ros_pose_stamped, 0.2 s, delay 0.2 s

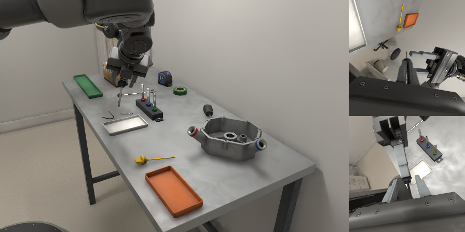R 466 -151 191, 1 62 -78, 89 -36 -28, 44. L 477 -123 187, -45 -82 -36, 9 -44 89, 4. Camera 181 -959 499, 45 77 -45, 87 -50 1
right_pose: {position: {x: 0.4660, y: -0.1508, z: 0.1906}, orientation: {x: -0.807, y: -0.490, z: -0.175, w: 0.279}}
right_gripper: {position: 0.0437}
left_pose: {position: {x: 0.4765, y: -0.1234, z: 0.1868}, orientation: {x: 0.821, y: -0.084, z: -0.221, w: 0.520}}
left_gripper: {position: 0.0043}

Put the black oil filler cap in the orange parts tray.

right_pose: {position: {x: 0.4661, y: -0.1441, z: 0.1828}, orientation: {x: -0.807, y: -0.490, z: -0.176, w: 0.279}}
left_pose: {position: {x: 0.4765, y: -0.1232, z: 0.1868}, orientation: {x: 0.820, y: -0.084, z: -0.221, w: 0.521}}
left_gripper: {position: 0.0003}
